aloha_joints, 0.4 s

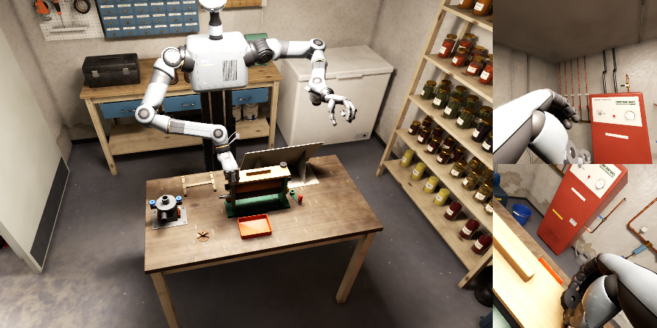R joints 38 40 -70 109 13 -68 70, 523 -24 247, 0 0 -100, 98 21 0, 24, tips 15 26 123, 25 68 124, 6 64 123, -14 43 56. L joints -22 86 4 119 -18 -39 139, 590 421 551, 81 -13 -58, -52 -62 -59, 45, tips 17 -16 123, 26 -77 125, 6 -77 125, -13 -40 67. Torso joints 917. Base. Camera 1579 -202 1288, -73 17 -66, 22 98 1
[-0.387, 1.500, 0.064, 2.082, -0.316, -0.681, 2.429, 0.46, 0.017, -0.016, 0.123, 0.026, -0.077, 0.125, 0.006, -0.077, 0.125, -0.013, -0.040, 0.067, 0.659, 0.693, -1.221, 1.907, 0.235, -1.189, 1.230, 0.25, 0.015, 0.026, 0.123, 0.025, 0.068, 0.124, 0.006, 0.064, 0.123, -0.014, 0.043, 0.056, 0.917, 0.000, 0.000, 0.000]

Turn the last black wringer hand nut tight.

[-0.377, 1.500, 0.053, 2.073, -0.318, -0.676, 2.433, 0.47, 0.018, -0.016, 0.123, 0.026, -0.077, 0.125, 0.006, -0.077, 0.125, -0.013, -0.040, 0.067, 0.629, 0.435, -1.175, 1.755, 0.085, -1.637, 1.672, 0.09, 0.021, 0.040, 0.120, 0.024, 0.062, 0.123, 0.006, 0.061, 0.121, -0.013, 0.043, 0.056, 0.918, 0.000, 0.000, 0.000]
